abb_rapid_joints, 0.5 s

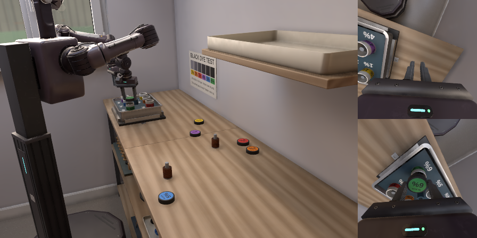R joints 106 23 -107 110 -69 2 146, 445 -24 135, 15 9 -98, -52 86 0, 53. L joints 112 36 -126 73 -73 23 111, 585 302 146, 1 0 -100, 24 97 0, 15. Torso joints 731. Base. Camera -580 -1382 587, 68 65 -33, 68 -73 -6
T_ROB_R: MoveAbsJ [106.1,22.8,-106.9,110.1,-69.3,1.6,145.9], vmax, fine, tool0;
T_ROB_R: g_MoveTo 53.1;
T_ROB_L: MoveAbsJ [112.0,36.3,-126.2,73.0,-72.7,23.1,110.8], vmax, fine, tool0;
T_ROB_L: g_MoveTo 15.0;
Set_torso [731.0];
Set_base [0.0,0.0,0.0];

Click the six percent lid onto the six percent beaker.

T_ROB_R: MoveAbsJ [105.5,22.0,-107.2,109.8,-69.0,1.1,145.8], vmax, fine, tool0;
T_ROB_R: g_MoveTo 43.5;
T_ROB_L: MoveAbsJ [112.0,36.3,-126.2,73.0,-72.6,23.1,110.9], vmax, fine, tool0;
Set_base [-0.1,-0.1,0.0];
